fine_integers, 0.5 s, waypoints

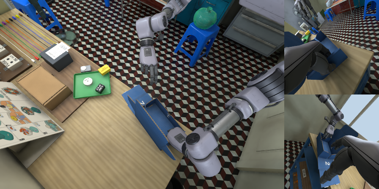R 417 -243 935, 20 25 -95, 60 73 32, 96, tips 15 -12 123, 26 106 124, 5 106 125, -11 40 66, -27 38 59. L 563 42 838, 3 3 -100, 37 93 4, 3, tips 16 -40 123, 22 -59 124, 5 -57 123, -12 -43 55, -28 -40 51. Base. Camera 767 -37 1506, -37 -26 -89, -66 75 6
41683,-24258,93461,10113,28223,4650,9600,1491,-1233,12295,2595,10570,12414,500,10603,12534,-1128,3985,6598,-2709,3782,5948,56350,4222,83762,5820,30616,488,284,1551,-4006,12261,2154,-5914,12438,500,-5667,12339,-1180,-4301,5512,-2774,-4018,5131,0,0,0

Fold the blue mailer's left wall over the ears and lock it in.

41271,-31738,86508,9645,27548,6588,9600,1537,-1210,12245,2592,10566,12416,500,10663,12586,-1124,4052,6650,-2673,3795,5948,56328,4293,82685,5822,30525,1812,0,2072,-7645,10065,1952,-3893,11525,500,-3867,11290,-1178,-4297,5517,-2774,-4018,5031,0,0,0
